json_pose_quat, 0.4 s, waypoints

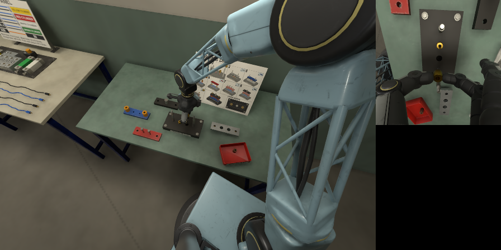R 396 489 126, 0 -1 -100, 97 25 -1, 15, tips 0 -21 157, 30 98 175, 0 17 160, -30 95 176. Camera -3 239 821, 43 27 -86, 53 -85 0
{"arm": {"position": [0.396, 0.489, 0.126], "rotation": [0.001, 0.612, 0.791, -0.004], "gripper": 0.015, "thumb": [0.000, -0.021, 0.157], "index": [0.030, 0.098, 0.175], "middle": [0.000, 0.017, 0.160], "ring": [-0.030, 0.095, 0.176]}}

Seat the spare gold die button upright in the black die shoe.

{"arm": {"position": [0.396, 0.496, 0.069], "rotation": [-0.002, 0.611, 0.791, 0.000], "gripper": 0.000, "thumb": [0.000, -0.017, 0.155], "index": [0.030, 0.099, 0.175], "middle": [0.000, 0.009, 0.155]}}
